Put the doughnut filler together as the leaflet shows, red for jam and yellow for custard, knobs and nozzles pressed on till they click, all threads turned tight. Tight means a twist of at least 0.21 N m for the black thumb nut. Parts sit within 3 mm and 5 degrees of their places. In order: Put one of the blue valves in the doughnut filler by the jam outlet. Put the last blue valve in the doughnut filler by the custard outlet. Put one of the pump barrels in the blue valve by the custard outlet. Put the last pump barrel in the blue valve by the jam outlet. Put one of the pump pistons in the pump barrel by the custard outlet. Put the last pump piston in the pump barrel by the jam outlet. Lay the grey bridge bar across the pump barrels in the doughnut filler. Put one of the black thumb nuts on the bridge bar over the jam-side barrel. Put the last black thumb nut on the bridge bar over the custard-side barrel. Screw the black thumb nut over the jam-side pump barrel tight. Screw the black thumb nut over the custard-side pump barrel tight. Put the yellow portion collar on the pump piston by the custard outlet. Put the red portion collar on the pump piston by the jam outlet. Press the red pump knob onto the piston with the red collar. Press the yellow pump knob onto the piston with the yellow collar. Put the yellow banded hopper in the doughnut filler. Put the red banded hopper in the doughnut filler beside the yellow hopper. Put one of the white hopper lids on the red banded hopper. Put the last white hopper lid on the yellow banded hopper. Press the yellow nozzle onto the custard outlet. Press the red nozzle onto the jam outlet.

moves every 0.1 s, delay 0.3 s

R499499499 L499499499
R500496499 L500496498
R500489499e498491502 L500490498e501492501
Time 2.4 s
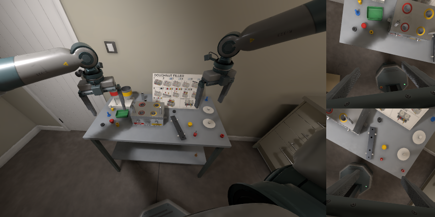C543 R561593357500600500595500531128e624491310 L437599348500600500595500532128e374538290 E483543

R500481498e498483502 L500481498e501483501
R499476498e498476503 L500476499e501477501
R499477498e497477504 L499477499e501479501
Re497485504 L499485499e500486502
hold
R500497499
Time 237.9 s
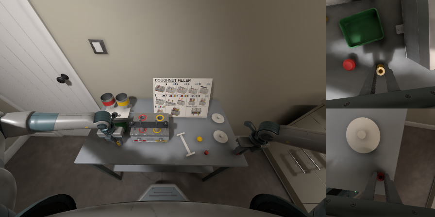C549 R619675311500600500600500500023e670564257 L432674323500600500600500500023e359577292 E500549

hold
L500498499
hold
hold
L500503499
L500508499
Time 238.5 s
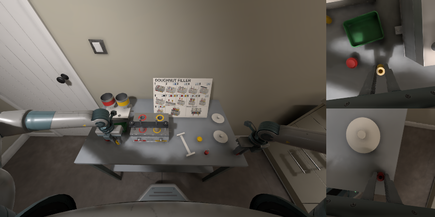C549 R619675311500600500600500500023e670564257 L432671323500600500600500500023e358575291 E500549

L500511499
L499512500
L499510499
L499508499
hold
hold
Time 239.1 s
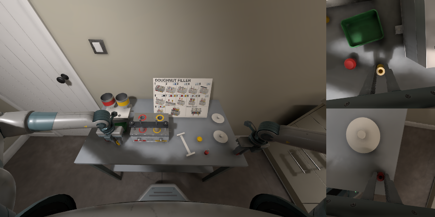C549 R619675311500600500600500500023e670564257 L432674323500600500600500500023e359577292 E500549

hold
hold
L500500499500500500511
hold
hold
hold
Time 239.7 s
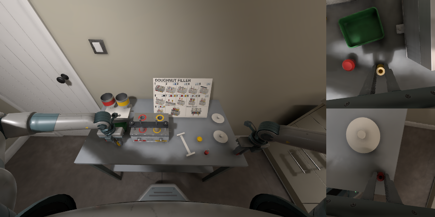C549 R619675311500600500600500500023e670564257 L432676323500600500600500500023e359578292 E500549

L499496499
L499490499
L499479500500500500510
L499466499e495481500
L500460499
L500464499
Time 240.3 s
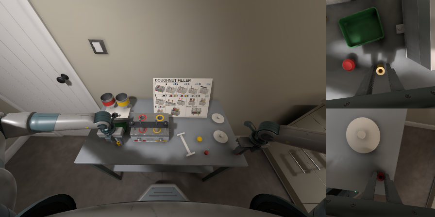C549 R619675311500600500600500500023e670564257 L432675323500600500600500500034e359577292 E500549

L500475499
L500486499
L499494499500500500503
hold
hold
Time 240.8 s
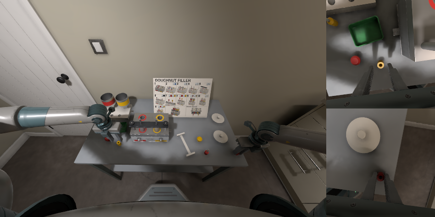C549 R619675311500600500600500500023e670564258 L432662323500600500600500500044e357571291 E500549

hold
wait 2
L500505499
L500512499
L500522499
L500530499
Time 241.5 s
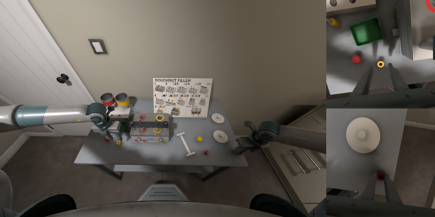C549 R619675311500600500600500500023e670564257 L432661323500600500600500500047e357570291 E500549

L500532499
L500530499
L500522499
L500515499
hold
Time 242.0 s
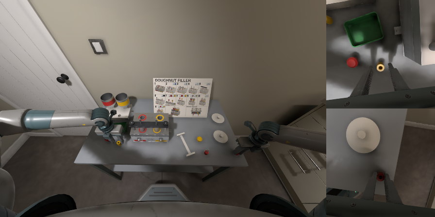C549 R619675311500600500600500500023e670564257 L432671323500600499600500500047e358574291 E500549

L499503499
hold
hold
L499499499501500500460
L500499499501500500460
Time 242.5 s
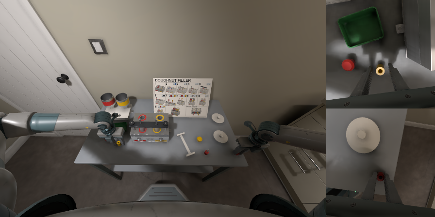C549 R619675311500600500600500500023e670564257 L432676323500600500600500500047e359578292 E500549

L500499499500500500474
hold
hold
hold
L499495499
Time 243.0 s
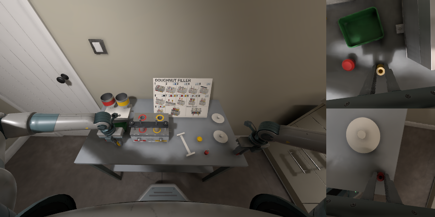C549 R619675311500600500600500500023e670564257 L432676323500600500600500500023e359578292 E500549

L499490499
L499485499
L499484499
L500488499
L500493499
hold
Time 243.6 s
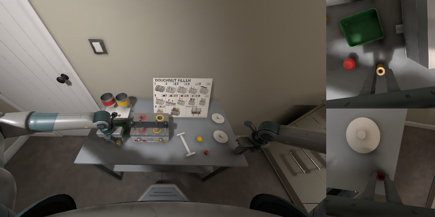C549 R619675311500600500600500500023e670564257 L432674323500600500600500500023e359577291 E500549

hold
hold
L499503500
L499508500e502500503
L499511499
L500512499
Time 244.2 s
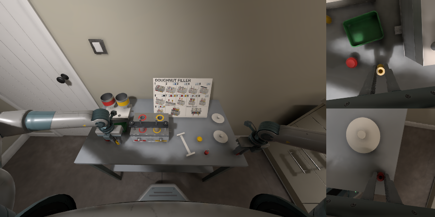C549 R619675311500600500600500500023e670564257 L432671323500600500600500500023e358575291 E500549

L500510499
L500508499
hold
L499502499
hold
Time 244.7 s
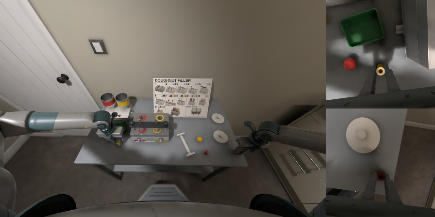C549 R619675311500600500600500500023e670564258 L432675323500600500600500500023e359577292 E500549

hold
hold
L500500499500500500511
hold
L500499499
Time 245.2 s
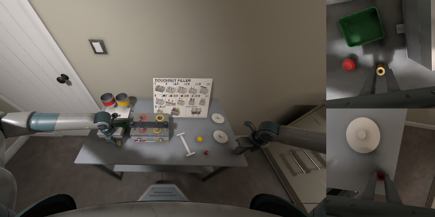C549 R619675311500600500600500500023e670564258 L432676323500600500600500500023e359577292 E500549

L500493500
L500485500500500500510
L499471500
L499462499
L499461498
